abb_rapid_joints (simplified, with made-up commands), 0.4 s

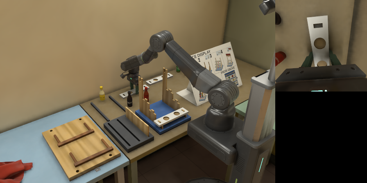R joints -14 71 51 0 58 -77, 726 99 833, 0 0 -100, 100 2 0, 52. Torso joints 521. Base. Camera -660 986 1844, 71 -47 -53, -56 -83 -3
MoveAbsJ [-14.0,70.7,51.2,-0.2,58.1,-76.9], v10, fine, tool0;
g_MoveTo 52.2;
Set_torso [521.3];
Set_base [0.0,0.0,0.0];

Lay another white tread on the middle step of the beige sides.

MoveAbsJ [-14.1,69.0,51.8,-0.2,59.2,-76.8], v20, fine, tool0;
g_MoveTo 42.0;
Set_base [0.0,0.1,0.0];
